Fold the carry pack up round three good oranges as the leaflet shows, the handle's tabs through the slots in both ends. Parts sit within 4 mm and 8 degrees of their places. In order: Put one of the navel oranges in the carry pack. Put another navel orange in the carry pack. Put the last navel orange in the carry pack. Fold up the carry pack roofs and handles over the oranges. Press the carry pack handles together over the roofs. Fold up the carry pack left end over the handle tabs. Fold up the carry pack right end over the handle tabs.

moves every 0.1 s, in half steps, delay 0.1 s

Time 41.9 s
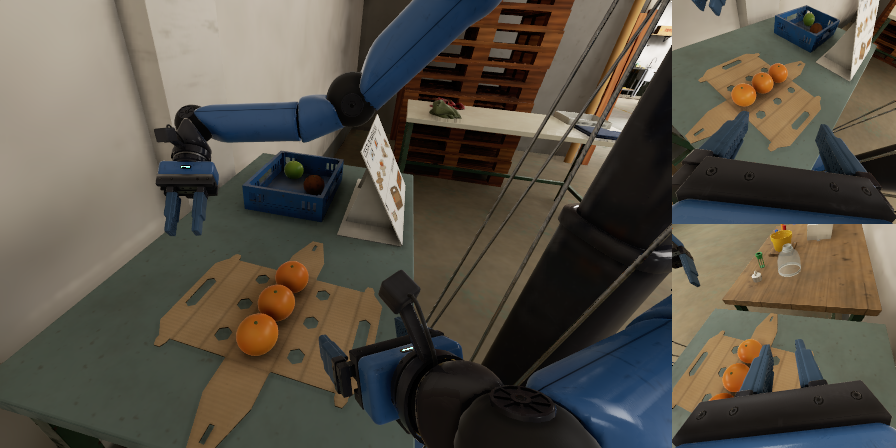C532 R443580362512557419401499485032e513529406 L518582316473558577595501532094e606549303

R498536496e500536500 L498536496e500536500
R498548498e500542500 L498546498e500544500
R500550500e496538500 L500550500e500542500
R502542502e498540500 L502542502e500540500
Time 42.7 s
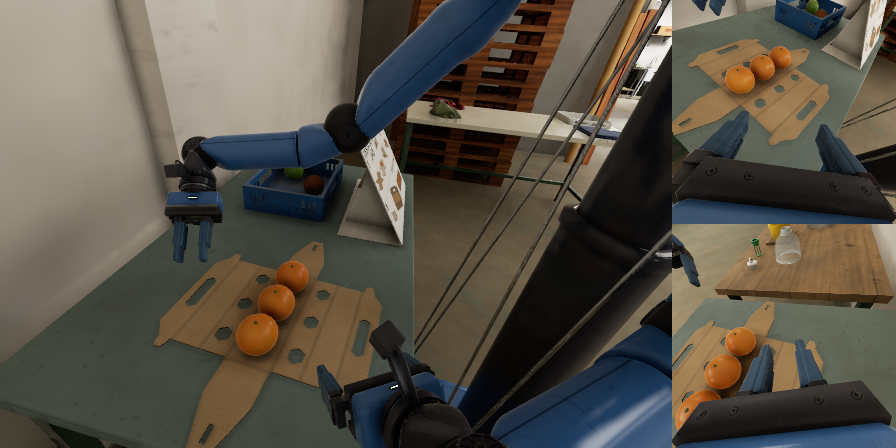C532 R442599361512557419401499484032e512545406 L518601315473558577595500533094e606567303

R500520500e504538500 L500520500e500534500
hold
hold
hold
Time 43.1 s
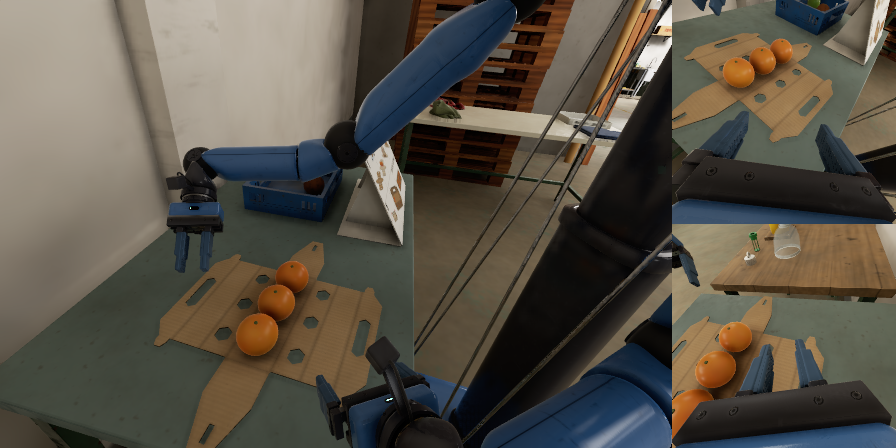C532 R442602361512557419401500484032e513550406 L518604315473558577595500533094e606571303

hold
hold
R488512514502516506500 L503510526492494512460
R477526535506536512500 L508520558485488525460
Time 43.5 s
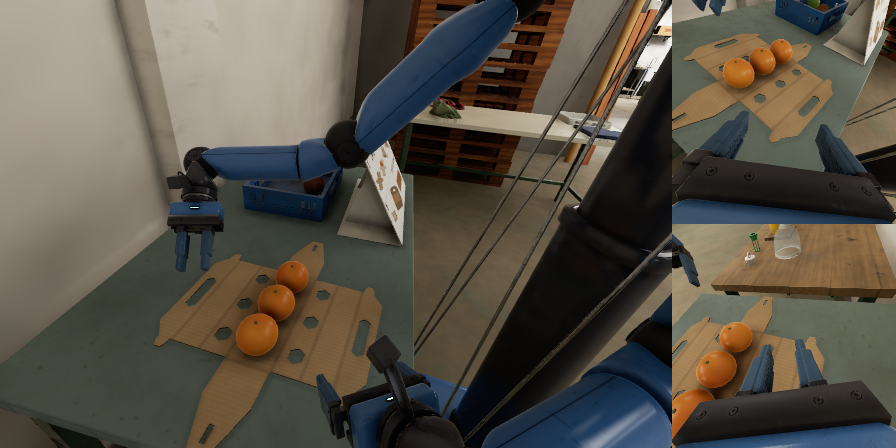C532 R441603362508558419401498489032e515552407 L518605317470558575594504534094e609570304

R472542557509548516500 L519524583487494528460
R467554573510552514500 L525528595491506524500
R470568569510540500500 L529536591494528510460
R476572553508524488500 L529542577498548494464
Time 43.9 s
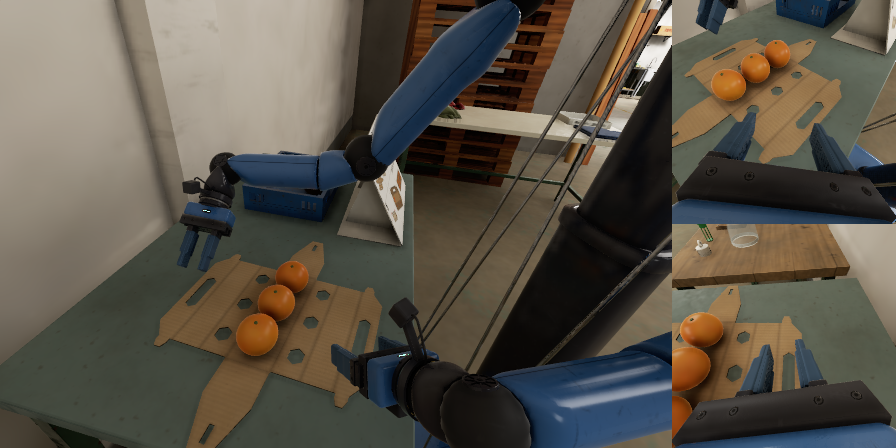C532 R435612375479562425402490520032e525558410 L522610334463559572593521531061e622568302

R483556531506512486500 L522542553495556482500
R492530510504506492500 L519538533491556474500
R500510502502502496500 L521530517489552474500
L520522507489546476500
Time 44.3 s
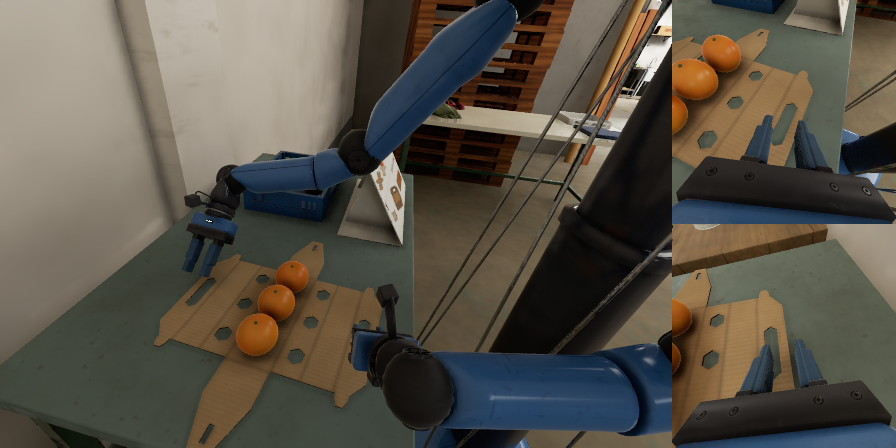C532 R432622380478567429404497528032e520556411 L527619345501565576599508491033e603571299

L512512502493530484500
L504504500498514492500
L502502500
hold
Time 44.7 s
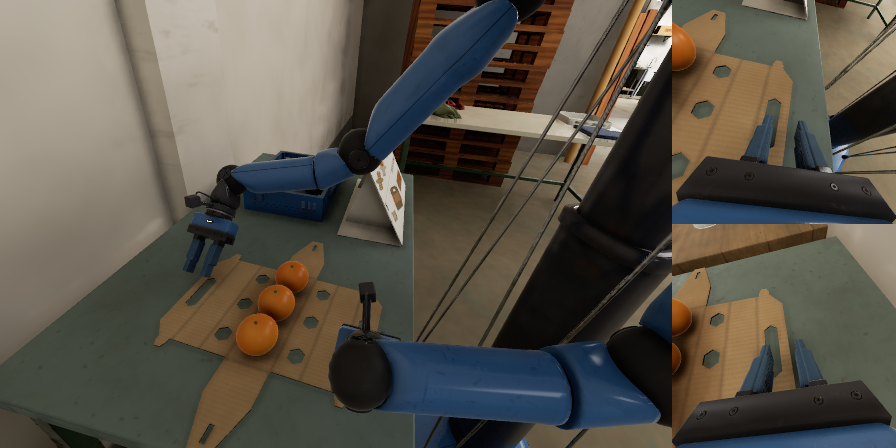C532 R433622380478567429404498527032e520555411 L529622345522566571596497473033e595571299

hold
hold
hold
hold
R500516500 L500518500
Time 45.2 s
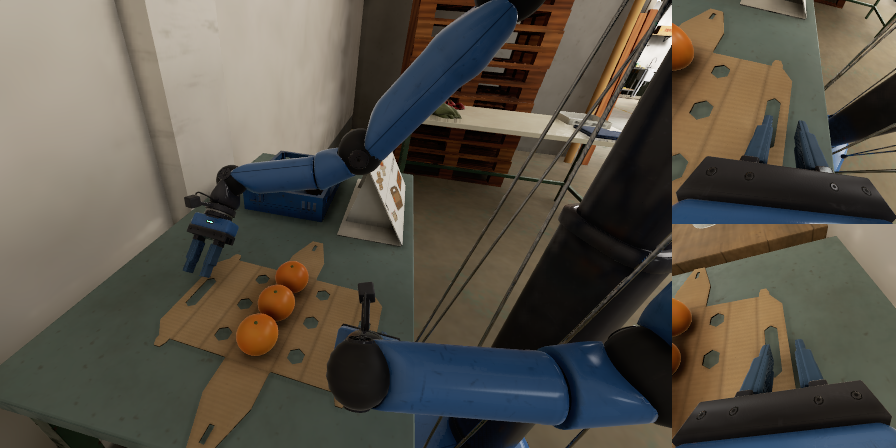C532 R433622380478567429404498527032e520555411 L529622345522567571596497473033e595571299

R502532498 L498534500
R504530498 L494528500
R504518498 L494516500
R510506498 L492508502
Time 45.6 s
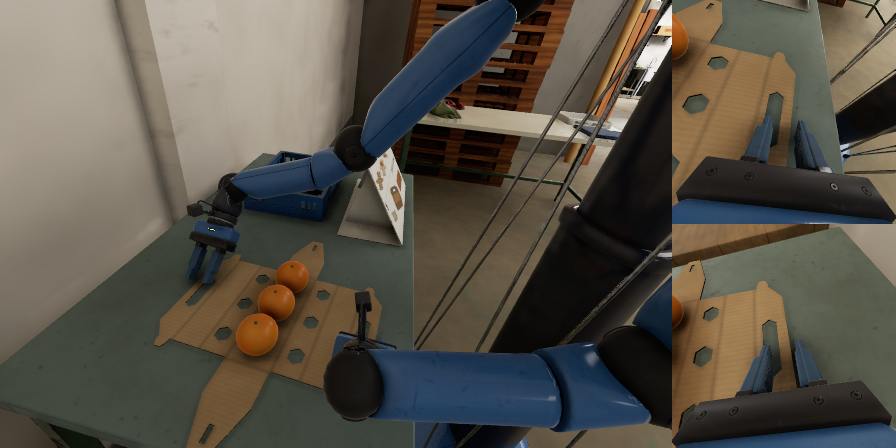C532 R433627380478567429404498527033e518554411 L528627345522566572596497473032e593571300

R514502498 L490502502498500502500
R510496498498500492500 L488496502500500510500
R504488498495500482500 L490488502505500516500
R504480498495498478500 L490476502507500522500
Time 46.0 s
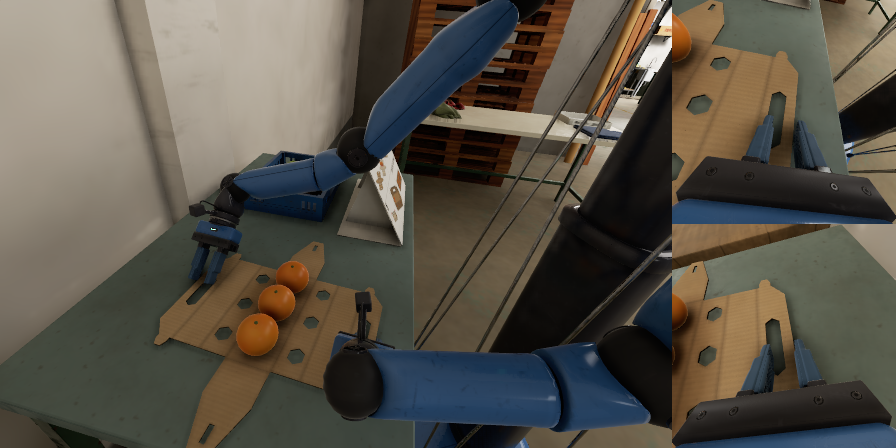C532 R435626380481567428404503528031e518554412 L527627345519567572596503472031e594571299

R508470496493498478500 L490466504507498524500
R514460494493500482500 L488458504505498518500
R520452493 L482448505
R532438491 L470434509502500504500
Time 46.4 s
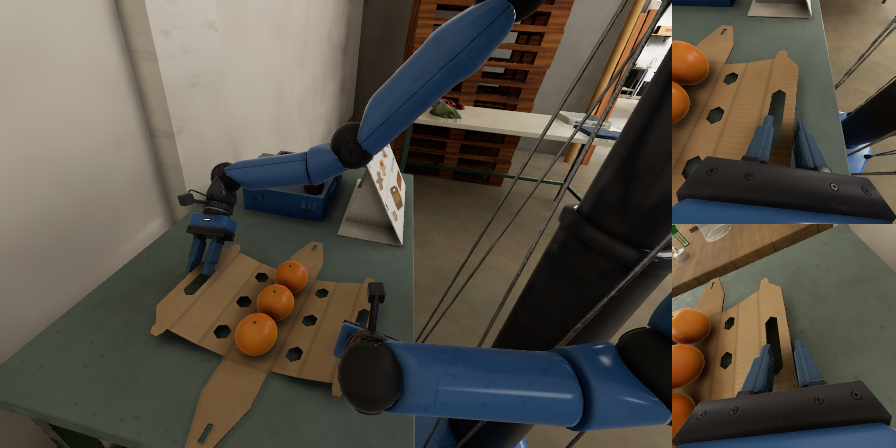C532 R437616379488566426405514528031e518554412 L525616346512566574595514473031e598571299

R544426486500498496540 L456422514502500504540
R561426480498498494540 L439420518502500504540
R575428475496498494540 L425424523502498506540
R585432475496498490540 L415430525502498510540
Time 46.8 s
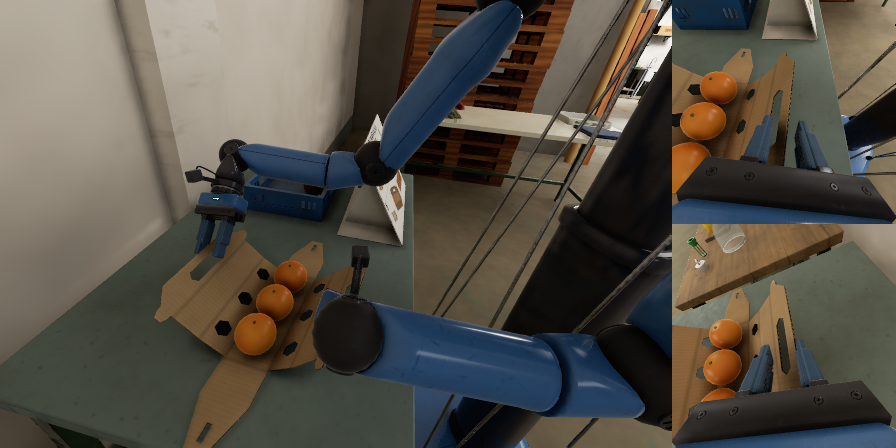C532 R450600375490566426405517528055e533563409 L511600350509566575595517473057e587571300

R587434475496498488540 L413434525504500512540
R591438475494498486532 L409438523504500514530
R591446479494498486500 L411446519504498514500
R566464486496498490500 L436464514502498510500
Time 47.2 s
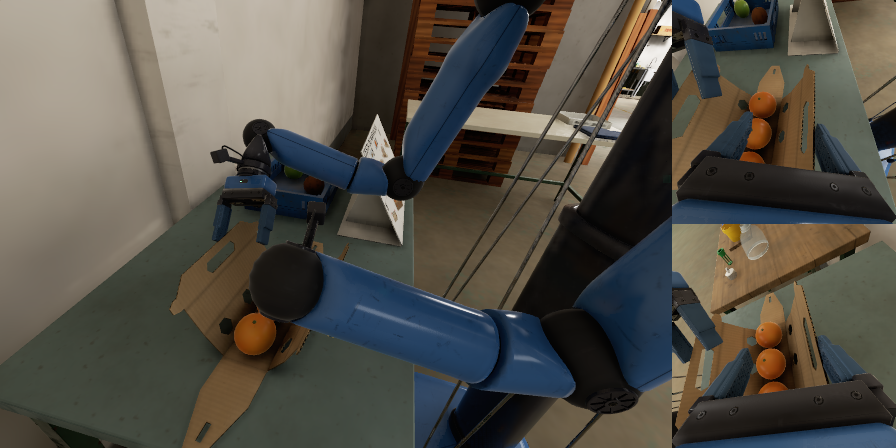C532 R467589371496565424407525527094e547568407 L494589354504564576593526473094e570567302

R532484493 L470484507
hold
L498498500
hold
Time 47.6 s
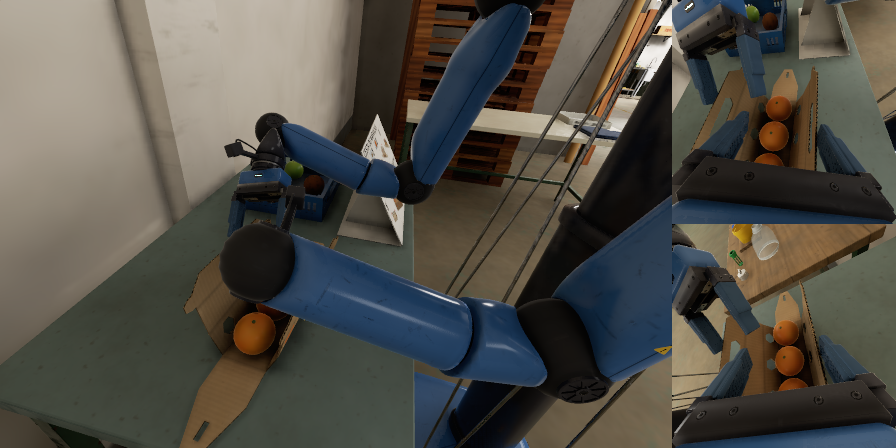C532 R471587370497565424407527526094e550569406 L490587355503564576593527474094e566566302

hold
R528492497500502498500 L470492505502502502500
R554488494500504496500 L438488510502504504500
R562492494 L432490508498502502500
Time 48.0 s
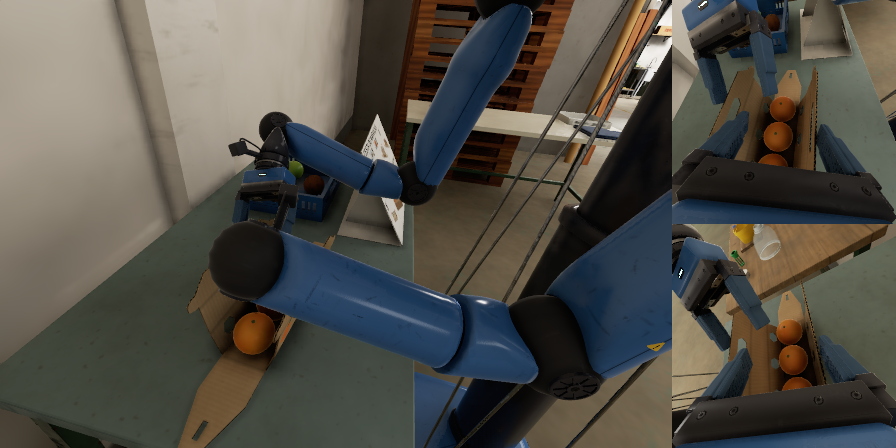C532 R479585369497565424408528528094e555570406 L482585356503564577592529472094e560563303

R554500498504500502500 L444498504494500496500
R534514509511498516500 L466514493488498486500
R513530516517498525500 L487528482483498475500
R499542516517498531500 L503540482483498469500
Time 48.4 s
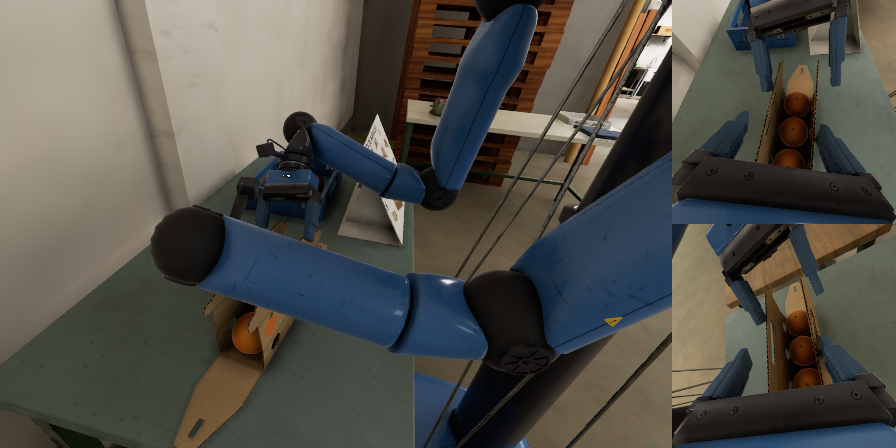C532 R484589371488570430405513529094e566571404 L476589354513570571595512471094e549557304

R492550512515498529500 L510550488483498471500
R492548506511500518500 L508546496487500482500
R494538500506500504500 L504536500
R496520500504500500500 L502520500496500500500
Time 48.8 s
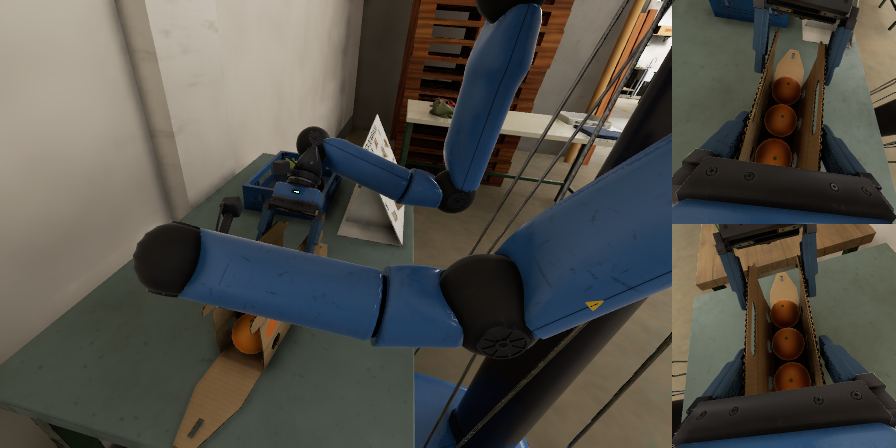C532 R483598372481573434404500529094e573571404 L477597353520572566596500471094e545554305

R498506500 L502508500
hold
R500500500500502500460 L502500500500500500460
R500500500500500500460 L500500500500500500460
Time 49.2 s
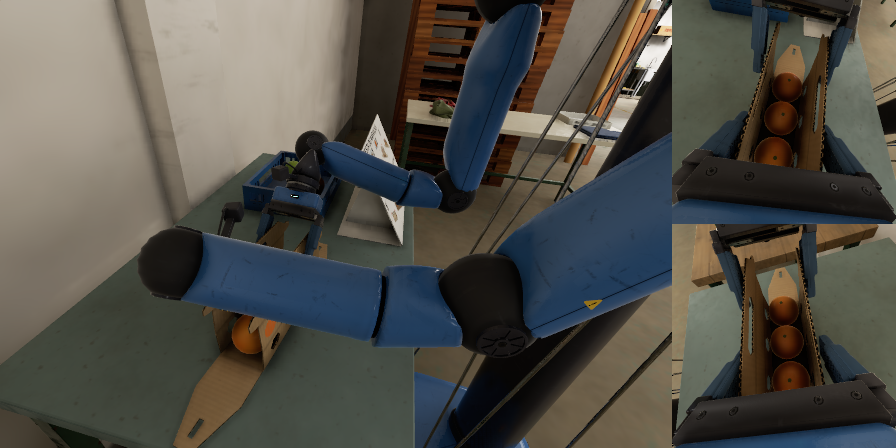C532 R483599372480573435404500529094e573571404 L477599353520573565596500471094e545554306

R500500500500500500460 L500500500500500500460
hold
hold
R498498500500500500460 L502498500500500500460
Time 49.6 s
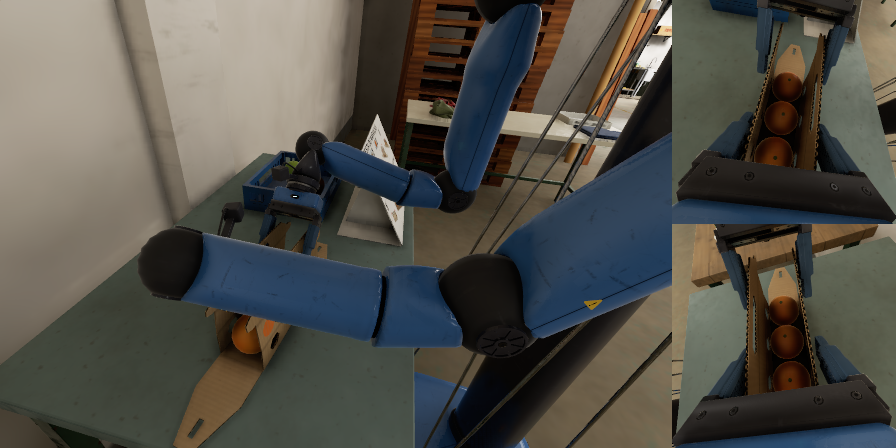C532 R483599372481573435404500529069e573571404 L477599353520573565596500471069e545554306

R498498500500500500460 L502498500500500500460
R500498500500500502460 L502500500500500500460
R500500500500500502460 L500500500500500500490
L500498500500500500490
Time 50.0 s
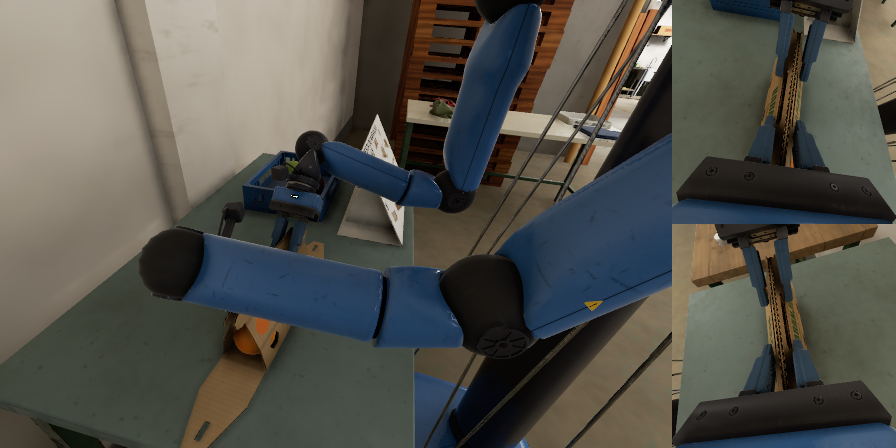C532 R483599372480573435404500529016e573571404 L477599353520573565596500471016e545555306

R500498500500500500500 L500496500502500500491
R502496500 L502496500502500500492
L502498500500500500492
L502498500500500500492
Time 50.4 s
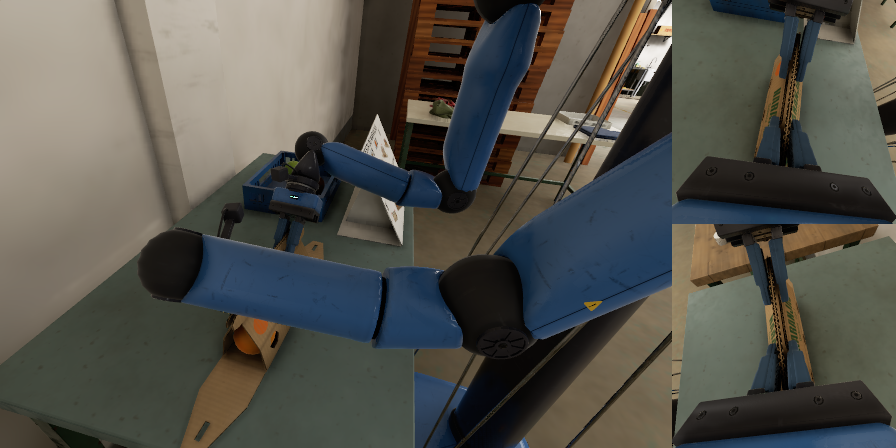C532 R483599372480573435404500529015e573571404 L477599353520573565596500471016e545555305

hold
hold
L500498500500500500493
L500498500500500500493
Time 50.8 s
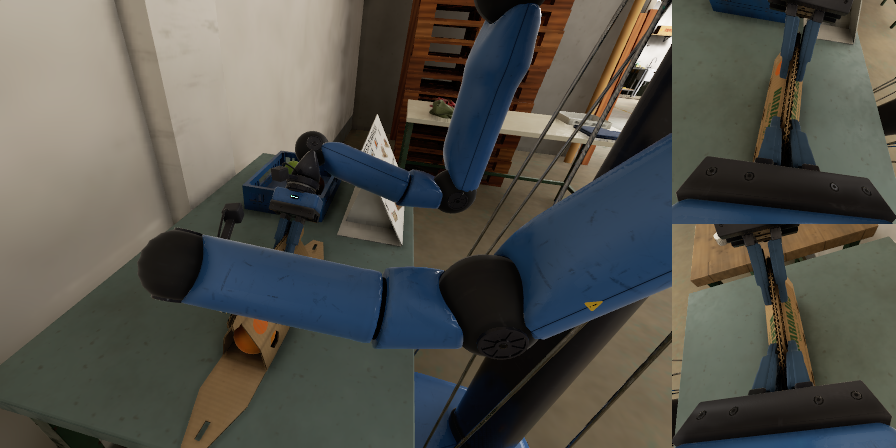C532 R483599372480573435404500529013e573571404 L477599353520573566596500471012e545555305

L500498500498500500494
hold
hold
L502498500500500502500
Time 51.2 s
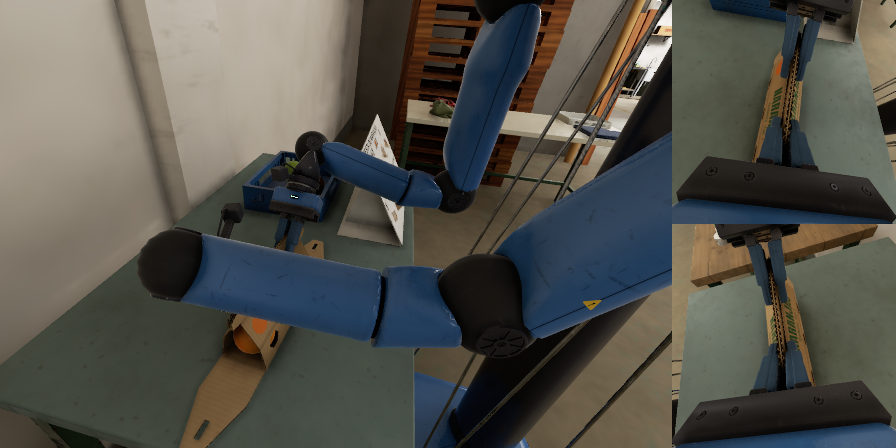C532 R483599372480573435404500529012e573571404 L477599353520573565596499471012e545554306

hold
hold
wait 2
R502496500 L502496500
R502494500
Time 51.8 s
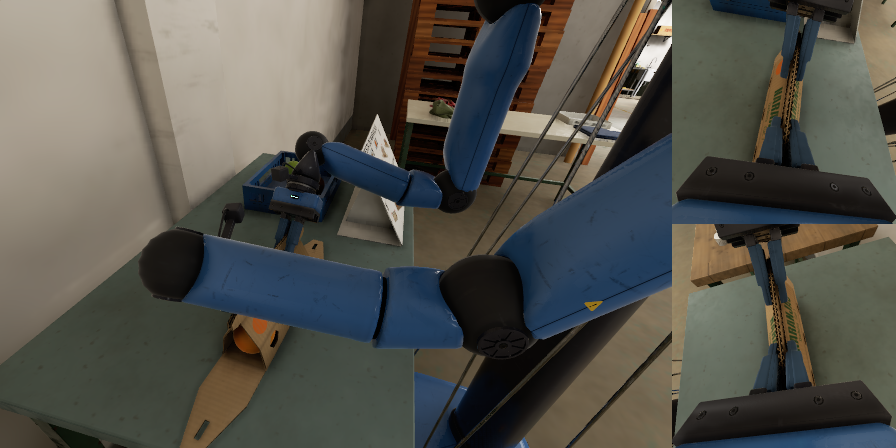C532 R483599372480573435404500529012e573571404 L477599353520573565596500471012e545555306

hold
hold
hold
R502508500 L500508500
R502518500 L502518500
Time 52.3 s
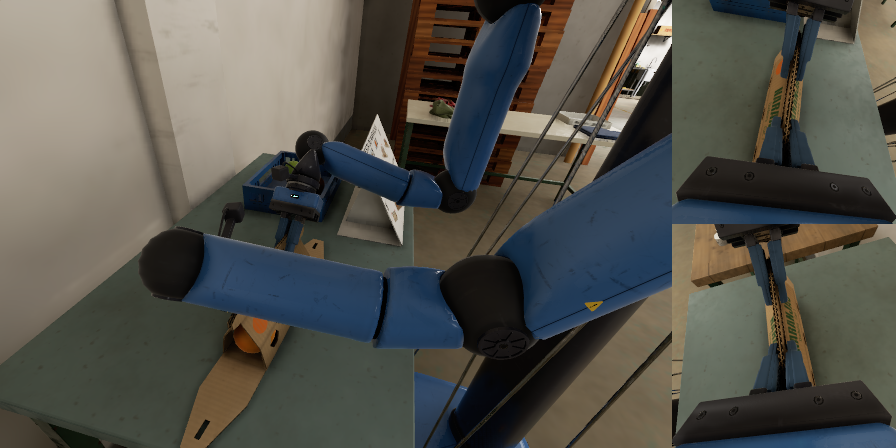C532 R483600372480573435404500529011e573571404 L477599353520573565596500471011e545555306

R502524500 L502526500
R502530500 L502534500500500498500
R502538500 L502540500
R500544500 L500542500500498496490
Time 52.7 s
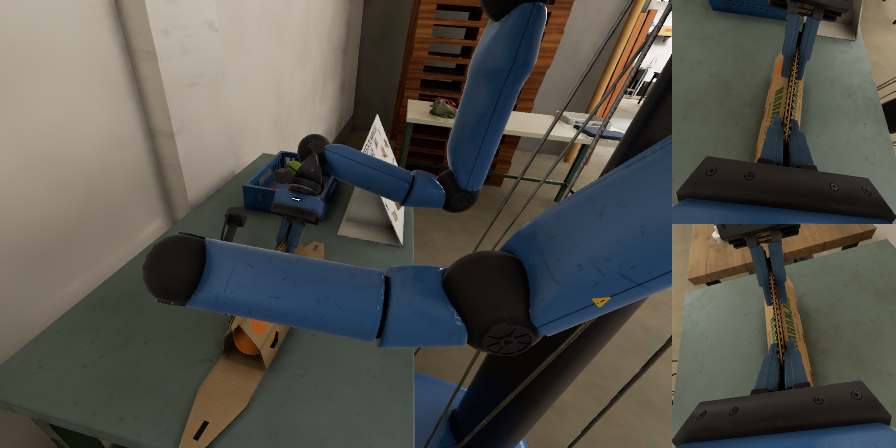C532 R483601372478573435404498529010e573571404 L477601353519573565595502470011e544554306

R500540500
L502530500
L502530500
hold
hold
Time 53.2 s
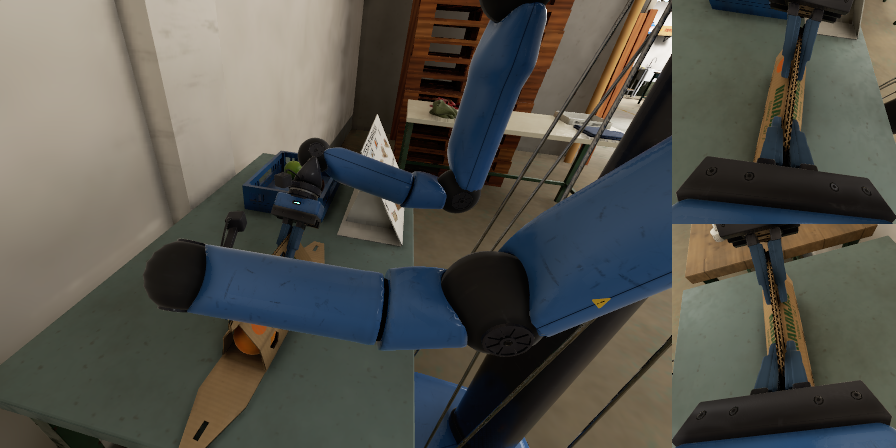C532 R483602373478573435404498529010e573571404 L477602353519573566596502471010e544554305

hold
R500532500 L502534500
R500536500 L502536500
R500538500 L502540500
R498540500 L500542500
R498540500 L498542502
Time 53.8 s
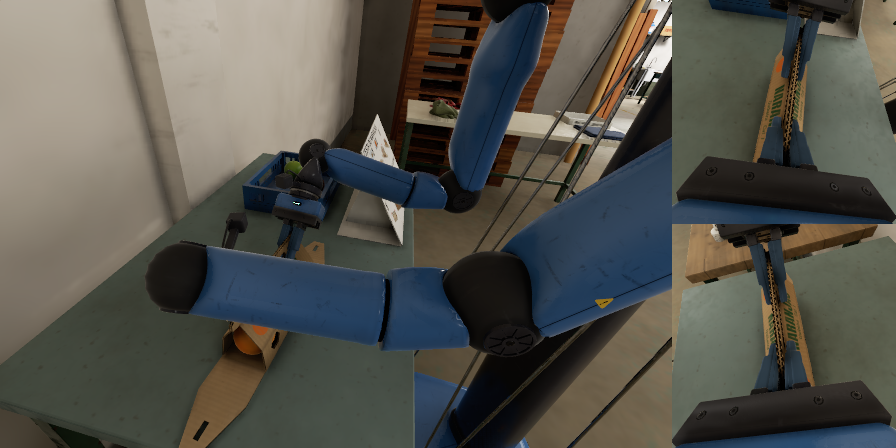C532 R484603372478572435404497529010e574571404 L478603353519572566596502471011e544554305

R496538500 L498540502
hold
hold
L504518500496500498500
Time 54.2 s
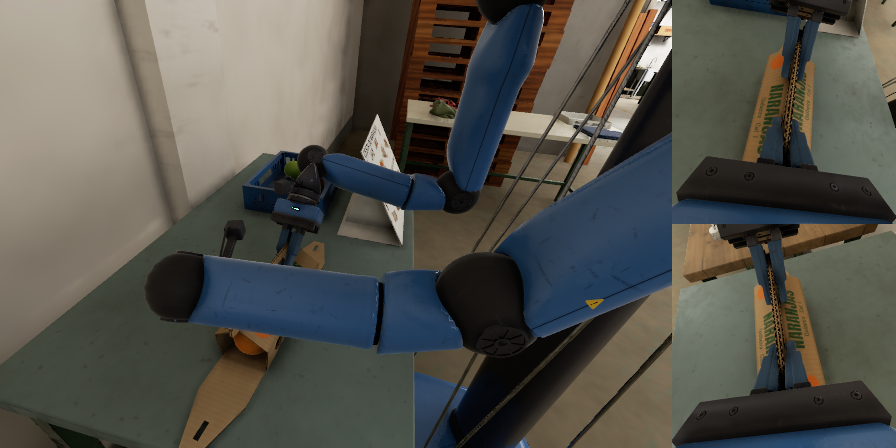C532 R483606373479572434404499529011e574572404 L477606353520572566596501471011e544554305

R504514498
R504512498
R502504500 L504506500
R500494500 L502496500
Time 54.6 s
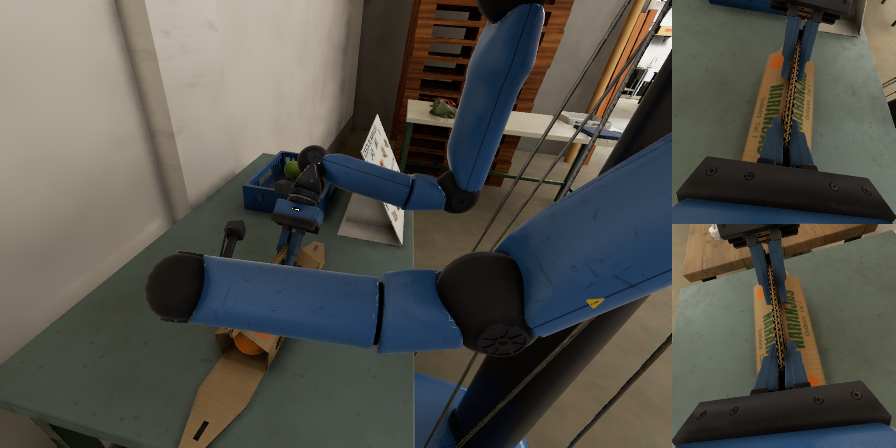C532 R483605373479572434404499529010e574571404 L477605353520572566596501471010e544554305

R500490500 L502492500
R500490500 L502492500496500500514
hold
hold
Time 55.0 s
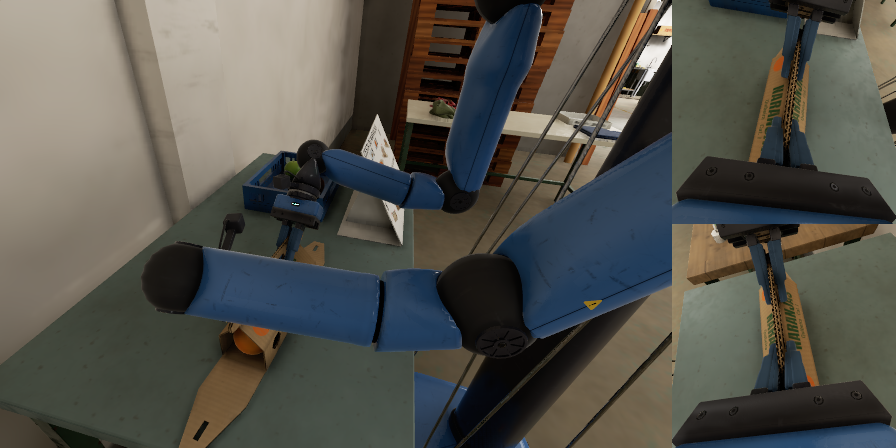C532 R483603373480572434404500529010e574571404 L477603353520573566596500470010e545554305

hold
hold
hold
R502504498 L498500492498500500540
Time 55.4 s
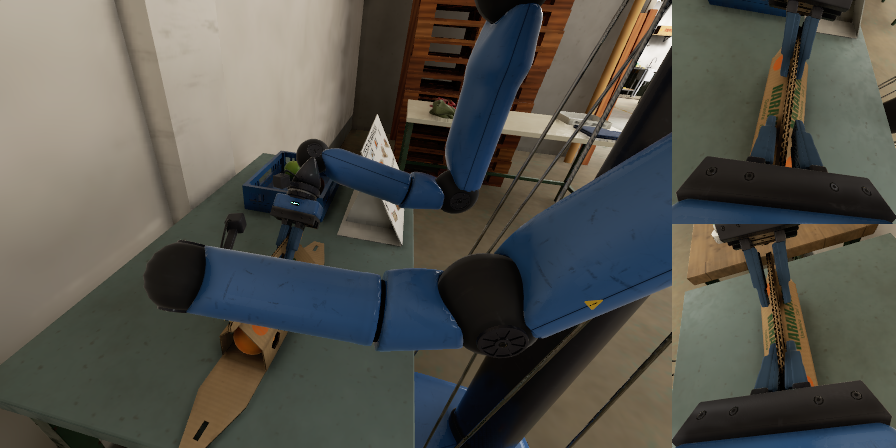C532 R483603373480572434404500529010e574571404 L478603353520573565596500470031e545554306

L486496454486500504540
L473496415472498509540
L469508403466500509540
L473526409464500509530
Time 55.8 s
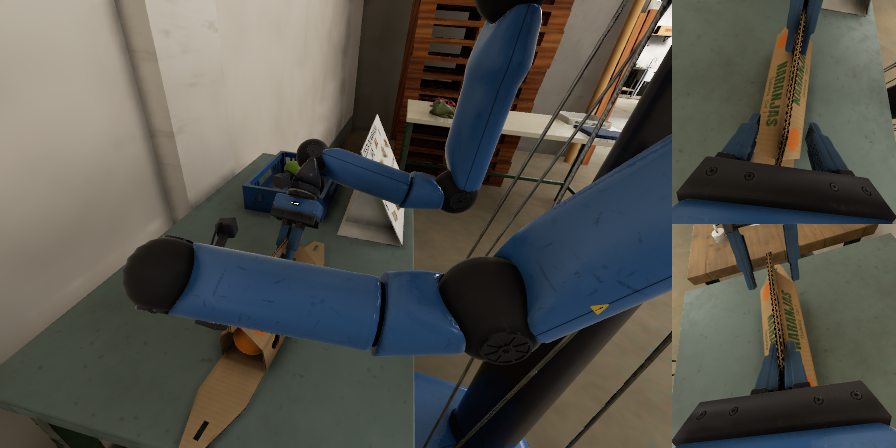C532 R483602373480572434404500529010e574571404 L472604336515586549596500471077e543553303

L477550423464500511500
L480570437464500511500
L484574449466500509500
L486566456472500509500
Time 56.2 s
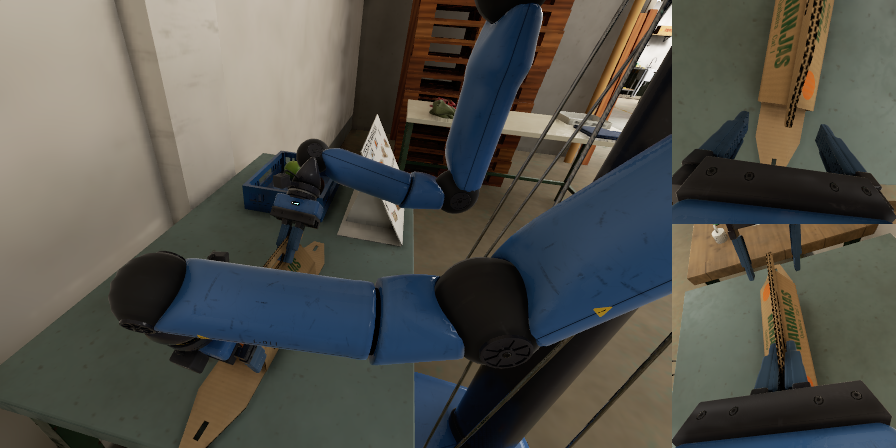C532 R483602373480572434404500529010e574571404 L468618323508596526596500471094e543553302

L493544472482502507500
L498522488490500504500
L498508496
L500504498498500500500
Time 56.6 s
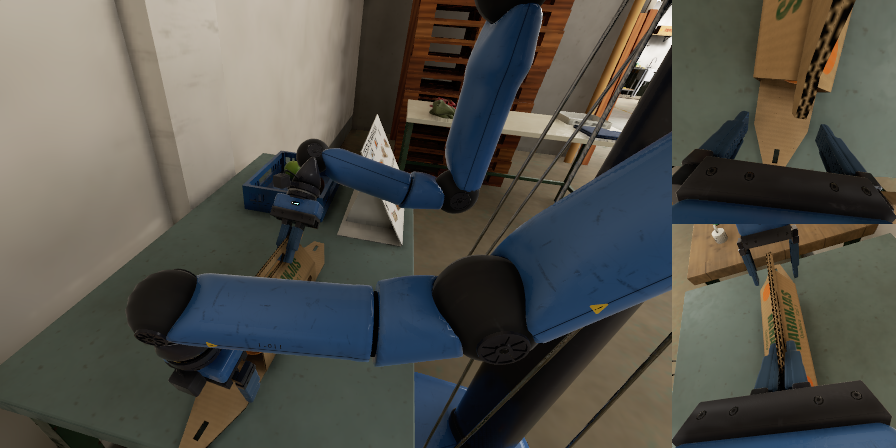C532 R483602373480572434404500529010e574571404 L467622320506598520596500471094e543553303

hold
L500500500
hold
hold
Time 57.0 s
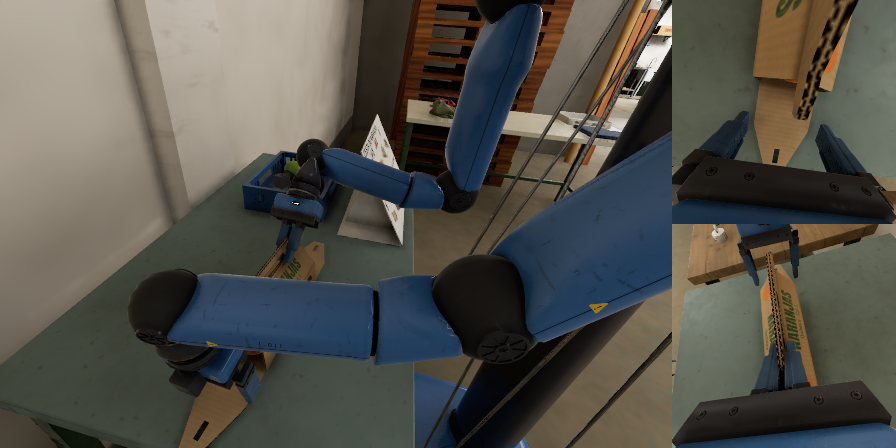C532 R483602373480572434404500529010e574571404 L467622320506598520596500471094e543553303

L500502500
L498502500
L498502498
hold
hold
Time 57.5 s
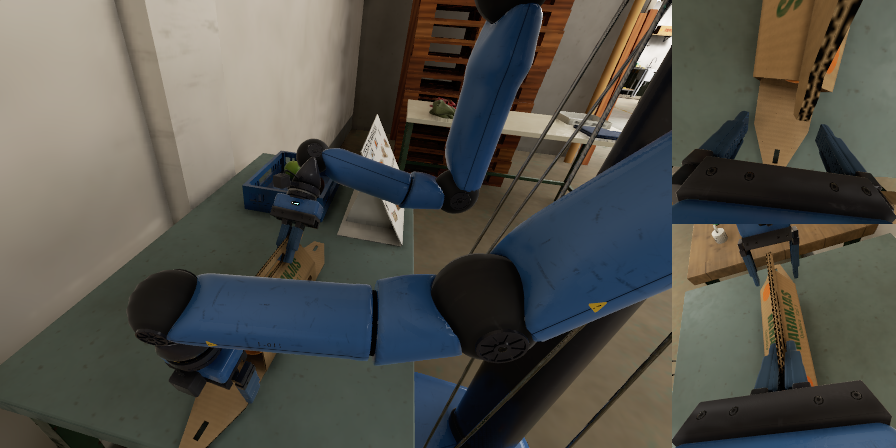C532 R483602373480572434404500529010e574571404 L467623320506598520596500471094e542553303

hold
L498518500
L496536500500502500500
L498534500
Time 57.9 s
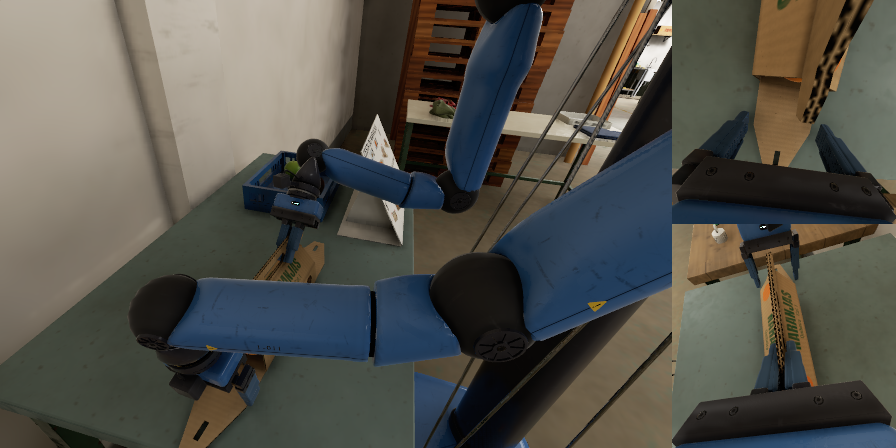C532 R483602373480572434404500529010e574571404 L467628320506598520595500470094e541552303

L498524500
L500512500
hold
L500504500500500500460
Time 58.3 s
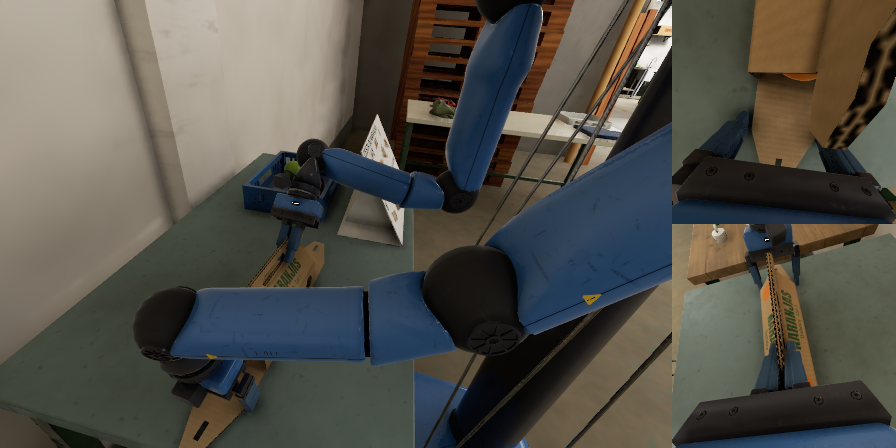C532 R483602373480572434404500529010e574571404 L467629320506598520595500470094e540551303

L500504500500500500460
L502504500500500500460
hold
L500504500502500500460
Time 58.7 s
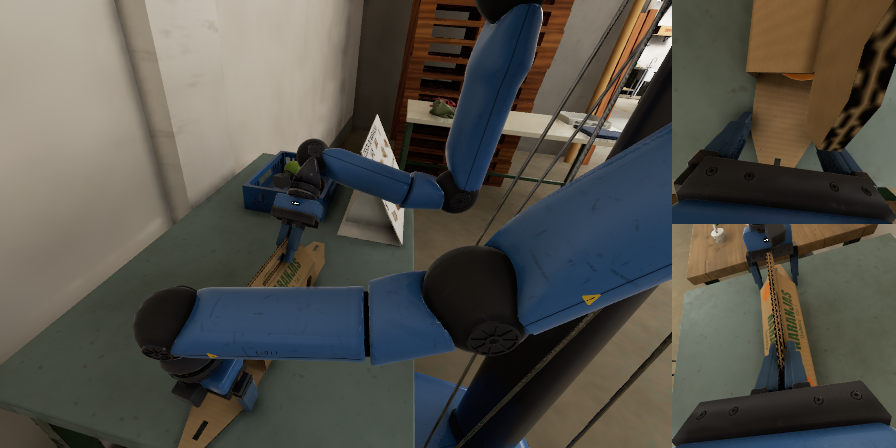C532 R483602373479573434404500529010e574571404 L467629320506598519595500470087e540551303

L500504500502500500490
L500504500500500500490
L500504500500500500490
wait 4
L500494500504500498500
L500482502508500498500
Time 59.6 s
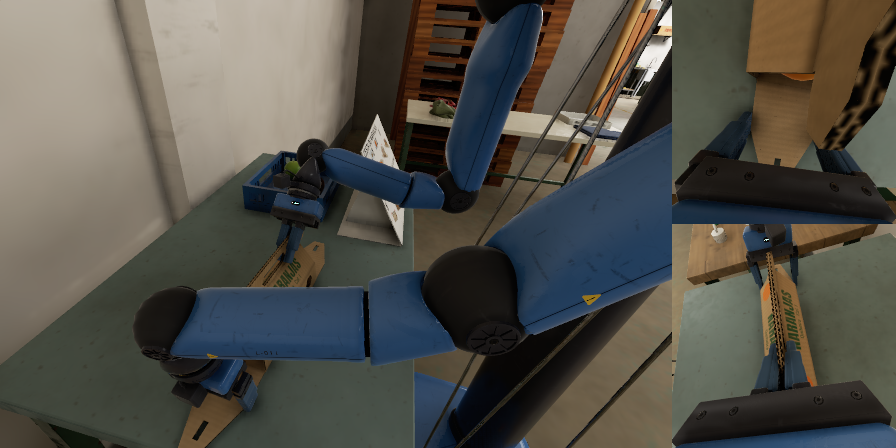C532 R483602373480573434404500529010e574571404 L467629320506598520595500470087e540551303

L500468506516500495500
L502462510522500493500
L505460516528500491500
L505460522530500491500
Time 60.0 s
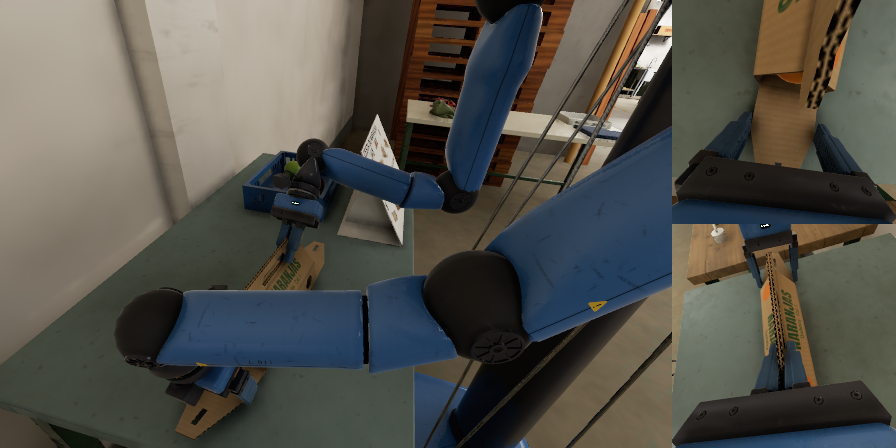C532 R483602373480573434404500529010e574571404 L467623322510594532595500470087e539550300

L507464528532500491500
L509470530532500491500
L509476532530498491500
L509482530526498491500
